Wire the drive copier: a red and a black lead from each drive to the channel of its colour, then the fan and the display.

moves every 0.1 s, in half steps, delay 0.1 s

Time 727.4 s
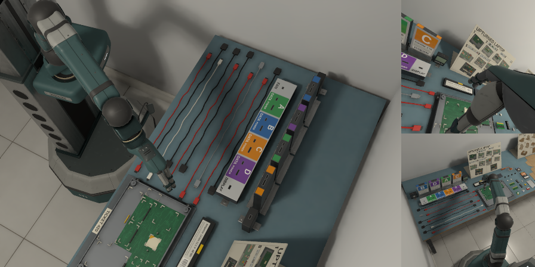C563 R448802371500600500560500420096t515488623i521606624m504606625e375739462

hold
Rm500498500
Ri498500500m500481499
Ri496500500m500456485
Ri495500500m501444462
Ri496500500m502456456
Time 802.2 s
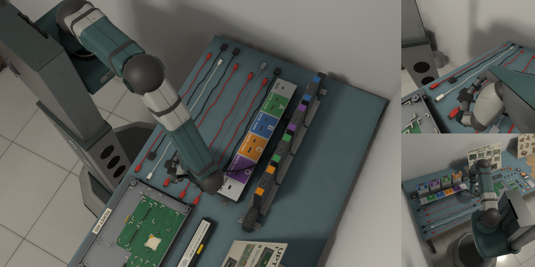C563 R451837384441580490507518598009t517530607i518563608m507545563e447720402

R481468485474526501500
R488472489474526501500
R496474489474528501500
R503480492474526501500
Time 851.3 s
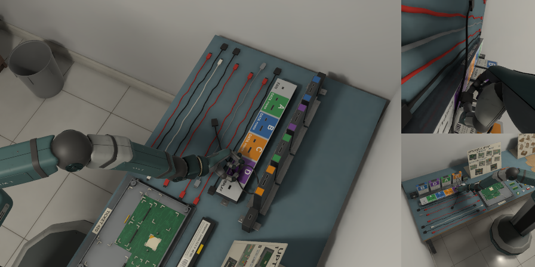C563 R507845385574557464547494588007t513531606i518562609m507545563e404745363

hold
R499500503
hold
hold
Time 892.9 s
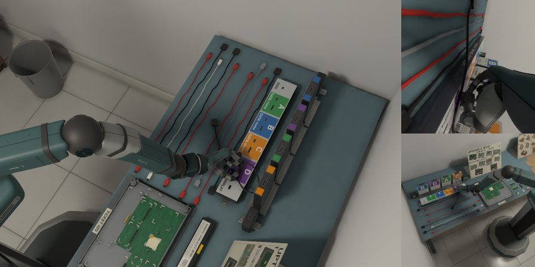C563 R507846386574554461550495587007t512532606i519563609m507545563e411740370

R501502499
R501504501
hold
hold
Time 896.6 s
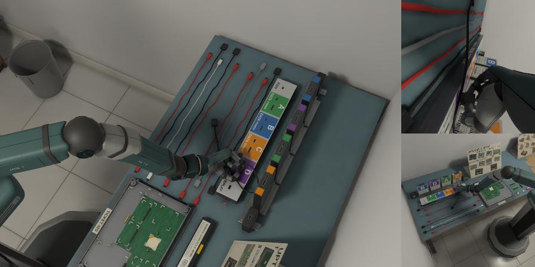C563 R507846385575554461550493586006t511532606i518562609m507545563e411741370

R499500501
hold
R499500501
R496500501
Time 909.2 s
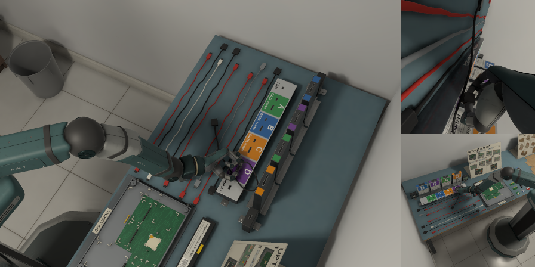C563 R506846386579547461547493588006t511532605i518563609m507545563e411743370

R496502501504502502500
R496502501506502503500
R496504501504502504500
R496504501504502504500
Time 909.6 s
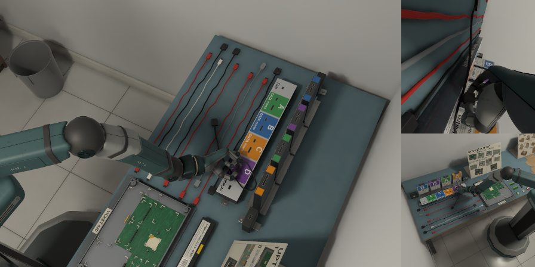C563 R506846386578549462548491587006t510532606i518563609m507545563e411742370

R497502500
R500502497
R501504499
R501504499
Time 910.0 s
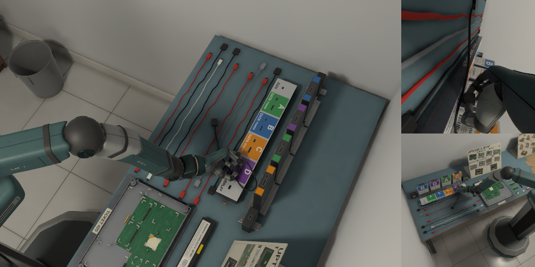C563 R506846386577550462549491587006t510532606i518563609m507545563e411742370

R501502499
R501504499
R501504499500500500500
hold
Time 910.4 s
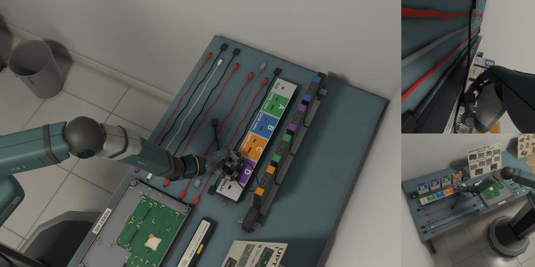C563 R507846386577551462549491587006t510532605i518563609m507545563e411742370

hold
R500500500t503509496i503485492
R500498500
R500498500
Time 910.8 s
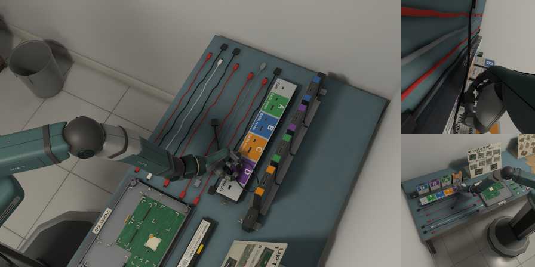C563 R507846386577551462549491587006t511532605i520562609m507545563e411742370

R500496497
hold
R504498499
R507500499
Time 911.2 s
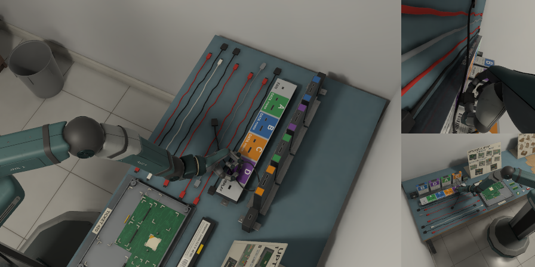C563 R507845386577551461549491586006t510532606i520562609m507545563e411741370

R506500497500500500500
R503502497
Ri500487493
R501504499
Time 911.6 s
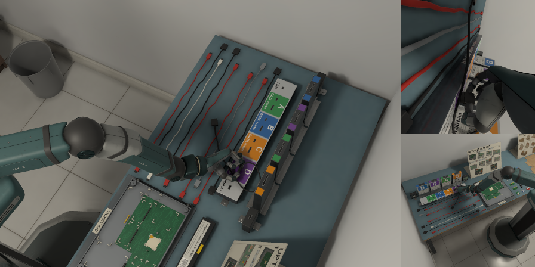C563 R508845385577551461550491586006t510532606i520562608m507545563e411742370

R501506499
hold
hold
hold
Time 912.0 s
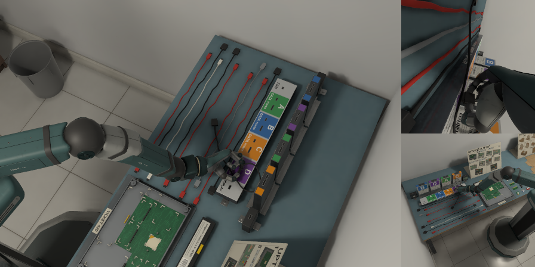C563 R508846385577551461550491586006t510532606i519562608m507545563e411742370

hold
hold
R500500500
R499500501
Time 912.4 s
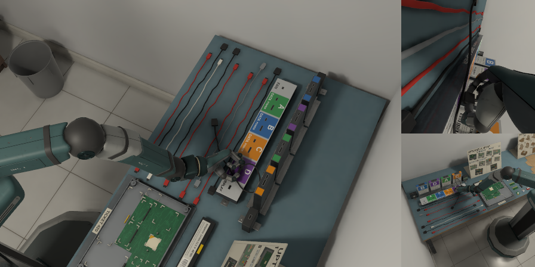C563 R507846385577551461550491586006t510532606i519562608m507545563e411742370

R500500503501500499500
R500500503
R498500504501500499500t503508495i501488494
R498500504501500499500
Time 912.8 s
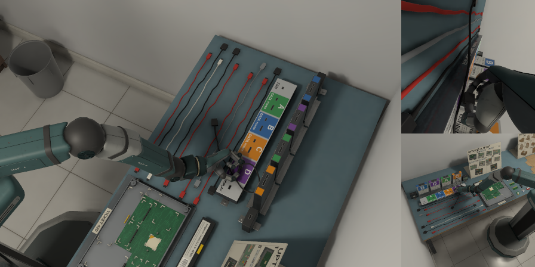C563 R507846386577550462549490586006t510532606i519562608m507545563e411742370

R500500503501500499500
R501502501503500500500
R501502501504500499500
R501502501
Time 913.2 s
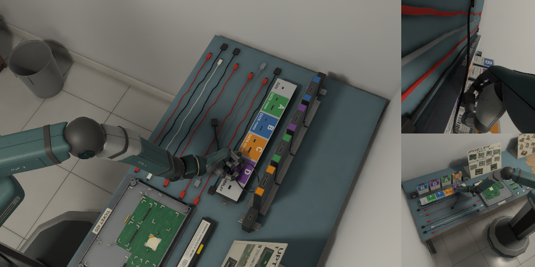C563 R507846386578551462550488586006t510532605i518562608m507545563e411743370

R503502503
hold
hold
R501500501501500501500t505507497
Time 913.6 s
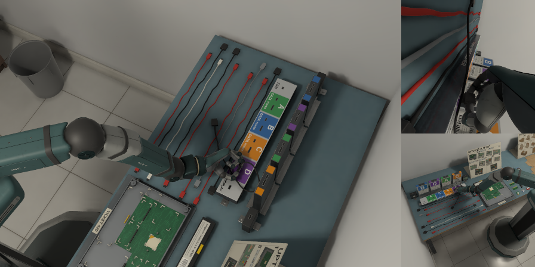C563 R507846386578551462550487586006t509532605i518562608m507545563e411743370

R500500500504502504500
R497500500507502505500
R497502500507502505500
R497502500505502506500
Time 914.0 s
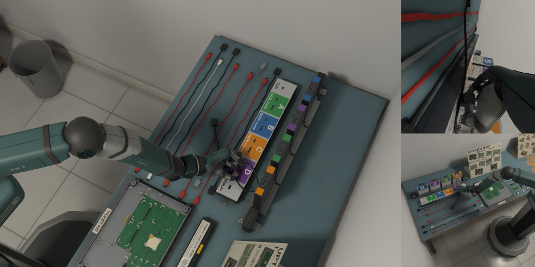C563 R507846387576554463552486585006t510532606i518562608m507545563e411742370

R497502500505502506500
R496502501506502503500
R496502501506502503500
R499504501
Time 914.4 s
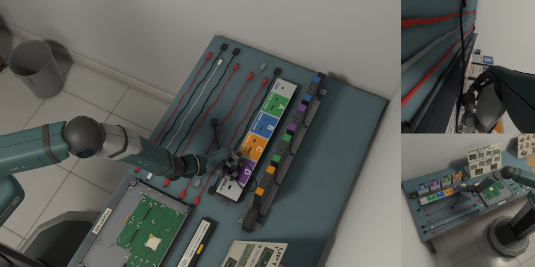C563 R506846387573558464553484583006t510532606i518562608m507545563e411741370

hold
R500504500
hold
R500506500
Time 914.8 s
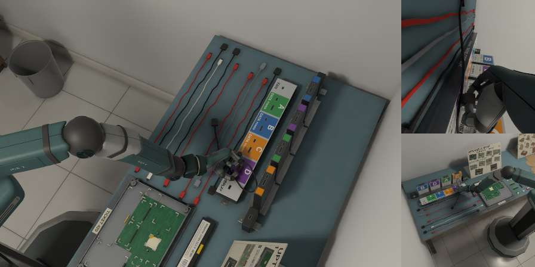C563 R506846386573558464554484583006t510532606i518562608m507545563e411741370

hold
hold
R500502500t504509496i503487494
R500500500t504509495
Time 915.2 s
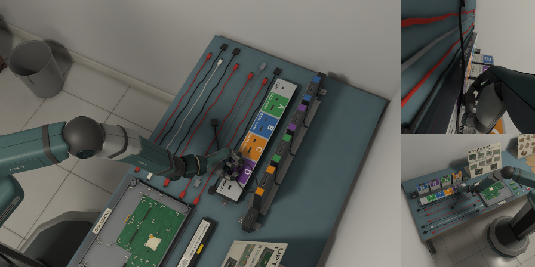C563 R506846386573558464554484583006t510532606i518562608m507545563e411741370

R500498500
R499498499
R500498497500500500500
hold
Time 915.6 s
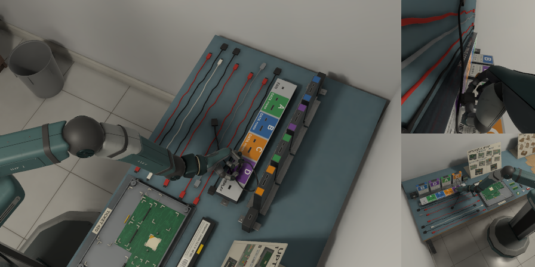C563 R507846386573558464554484583006t510532605i520562609m507545563e411740370

hold
hold
hold
hold
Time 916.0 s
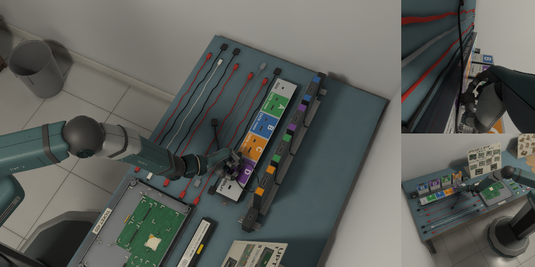C563 R507846386573558464554484583006t510533605i520562609m507545563e411740370

Rt503511495i500485492
R500502500i501484491
Rt503511494
R500504500
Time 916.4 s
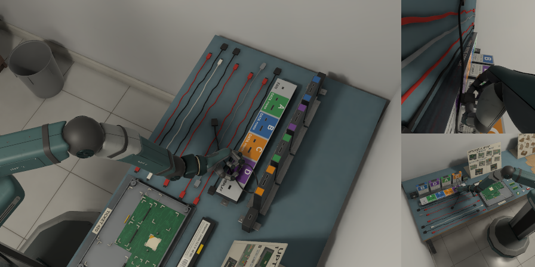C563 R507846386573558464554484583005t509533605i522562609m507545563e411741370

Ri498486492
R497504500t510512495i497485491
R496504501501500499500
R496504501503500497500
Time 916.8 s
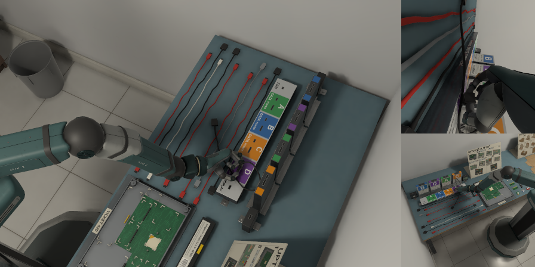C563 R506846386573558464554483582005t510533606i519562609m507545563e411741370

R497508500502500496500
R497510500502500496500
hold
R496510501
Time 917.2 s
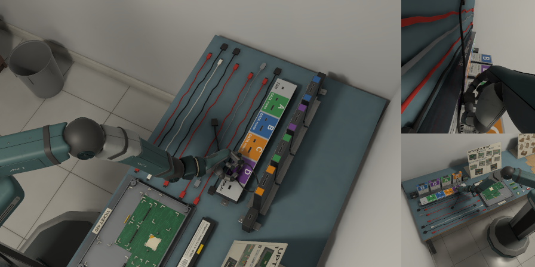C563 R506846386575556464554481582006t511532606i519562609m507545563e411742370

R496510501501500501500
hold
hold
R499510501500500500500
R499508501499500499500
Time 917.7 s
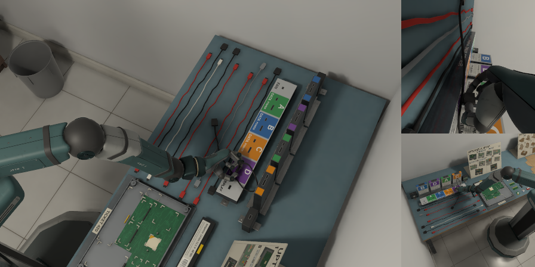C563 R506846386575556465554480582006t510532606i519562609m507545563e411742370

R499508501
R501508501499500499500
R500510503
hold
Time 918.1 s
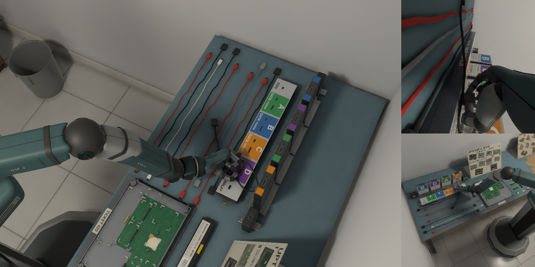C563 R506846386576555465553480582006t510532606i519562609m507545563e411743370

hold
hold
R499510501t509514494i502482490
R499512501
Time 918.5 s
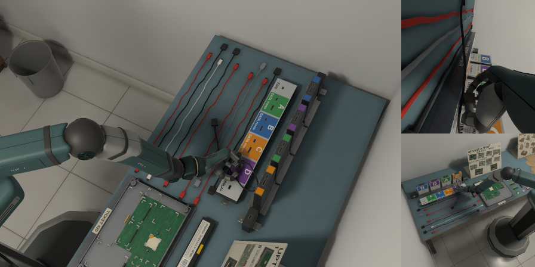C563 R506847386576555465553480582006t510532606i519562609m507545563e411743370

R499514501t509515493i502482489
hold
R499516501
R497516500
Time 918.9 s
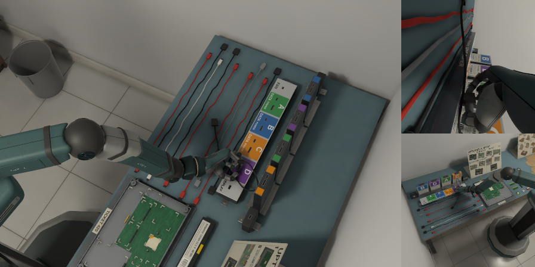C563 R507847386576555465553480582005t510533605i520562609m507545563e411744370

R497516500
hold
hold
hold
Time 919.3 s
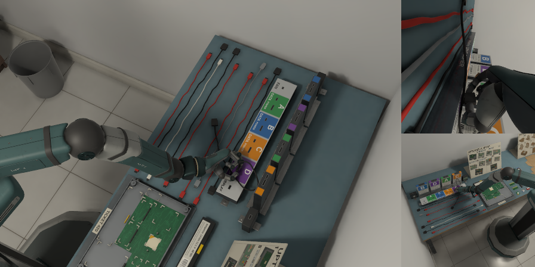C563 R507847386576555465553480582005t509533605i520562609m507545563e411744370

R497516500503500500500
R499516499506502497500
R499516499507502496500
R499516499509502497500
R499516499509502497500
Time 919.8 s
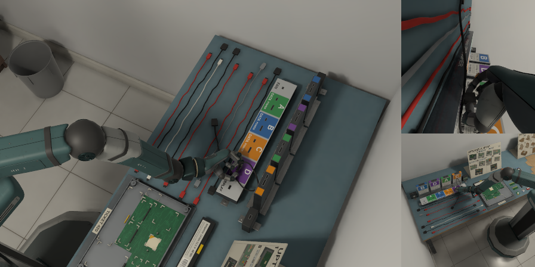C563 R507847386577554466553475581005t509533605i520562609m507545563e411745370

R499516499506502497500
hold
hold
R499518499501500501500t511515493i501481489
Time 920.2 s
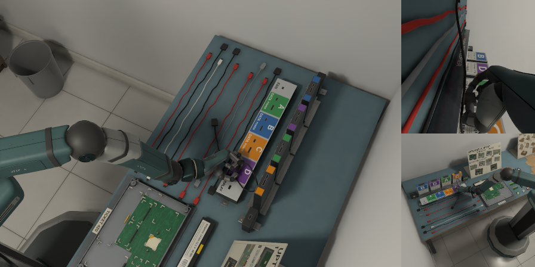C563 R506847386577554467554471579005t509533605i520562609m507545563e411746370

R497518497503500503500t511516492i502480488
R497520497501502504500t510516492
R497520497501500504500
R496520498501500504500
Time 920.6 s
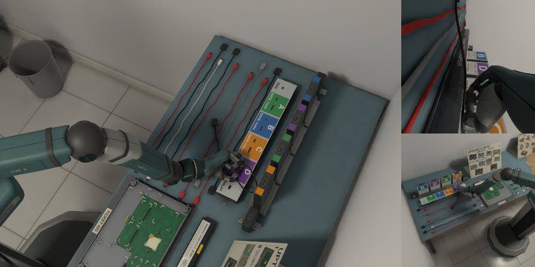C563 R506847386576556468555471578005t509533605i518562609m507545563e412746369

hold
R496520496500500503500
hold
hold
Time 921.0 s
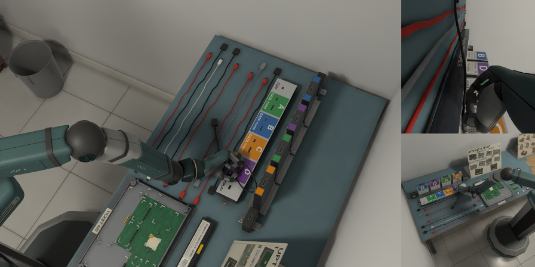C563 R506847386576556468555471578005t508533605i518562609m507545563e412746369

R496522496500500503500
hold
R496524496
R495526494
R495526494
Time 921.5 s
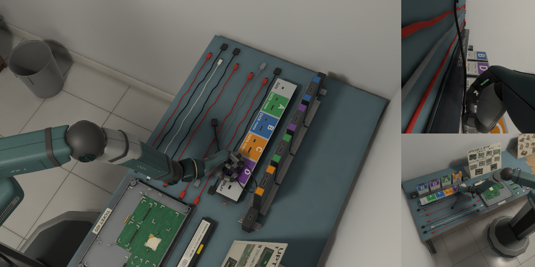C563 R506848386576557468555470578005t508533605i518562609m507545563e412746369

R495526494
R495526494
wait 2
Rt511519490i505477486
Rt512521489i506475484
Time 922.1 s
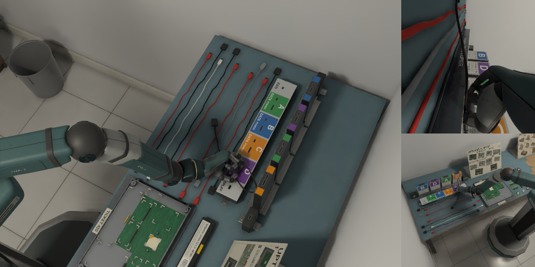C563 R506848386576557468555470578005t508533605i518562609m507545563e412746369

R493526495t512522488i506475483
hold
R493528495
R492528494
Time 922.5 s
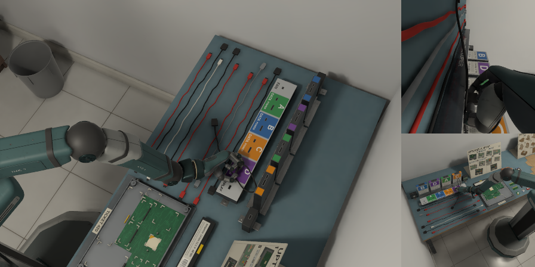C563 R506848386576557468555470578004t508534604i518562608m507545563e412746369

R492530494
hold
R492530494
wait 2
R492528494494498505500
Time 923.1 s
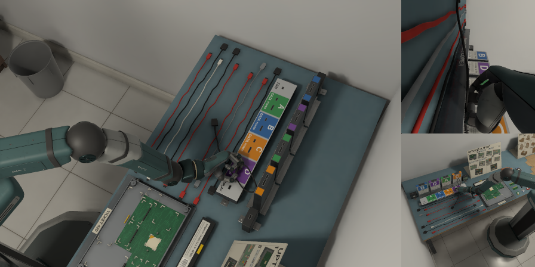C563 R506849386576556468555470578004t507534604i518563608m507545563e412747369

R492528494488498508500
R492526494485496511500
R492524494487496512500
R493524493488498511500
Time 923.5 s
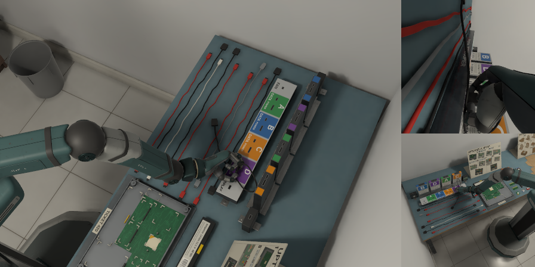C563 R506849386574558465555479581004t508534604i518563609m507545563e412744370

R492524491491498508500
R490526493
R490526493497500506500
hold
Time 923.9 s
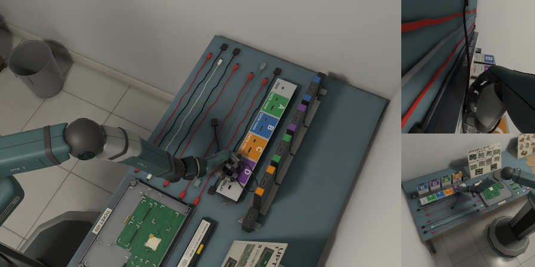C563 R506849386573558464554483582005t509534605i518563608m507545563e411743370

hold
R492524494t510520489i505475485
R495520494499500501500t510516492i504478488
R496516496t510512495i504482491m500501499
R497512497t509509496i502484493
R499508499499500501500t509508497i503486494
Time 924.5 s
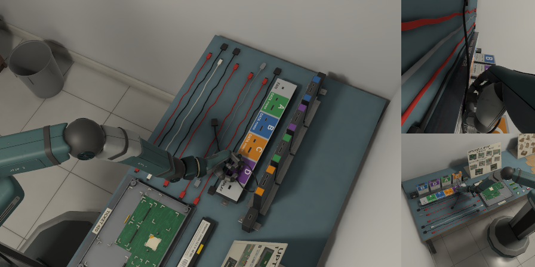C563 R506848386573559464554484582006t510533605i517563609m507546562e411743370

R500506500500500500500t508507497i503487494
R500506500i502488495
R499508501t507507497
Rt507506497i501489495m500499501
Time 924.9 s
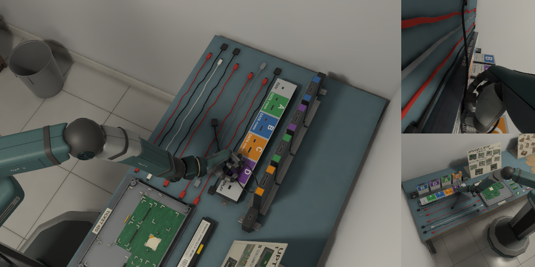C563 R506848386573558464554483582007t511532606i518562609m507546562e411743370

hold
Ri502490496
Rt507506498
Rt507505498i501492496m500500501
R497506500t506501499i500497498m500499505
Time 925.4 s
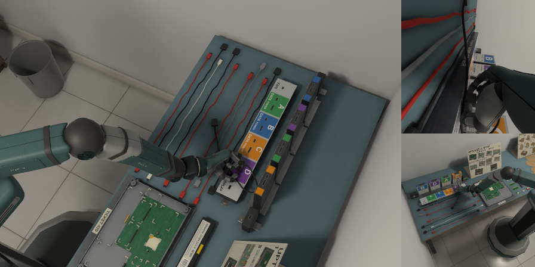C563 R506848386573558464554483582007t511531606i519562609m507545563e411743370

R499504499t506497500i499503499m500501507
Rt506496500i499505499m500499510
R499490499t506496500i499505499
R500468500t507497500
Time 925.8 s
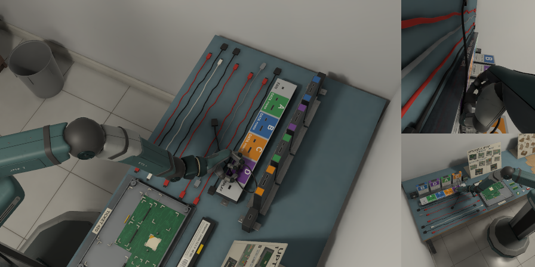C563 R507848386573558464554484582011t513528607i518566608m507544571e411741370

R504460499t505498500i499501500m499500503
R504476499t501499500m500500501
R501494499t499500500i500499500
Rt498501500
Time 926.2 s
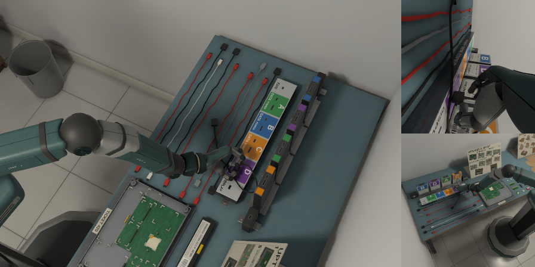C563 R507842386573559464554484582014t519526607i517568608m506543575e411737370

Rt499505500i501495500
hold
Rt500504500i500495500
Rt500498500i501495500
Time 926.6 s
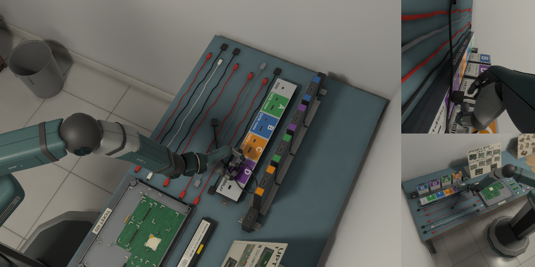C563 R507842386573559464554484582009t517529607i518564608m507543575e411737370

Rt500500499i500498499m500500499
Rt500505497i501494497m500500497
Rt501512495i502490494
Rt501514494i502488494m500500497
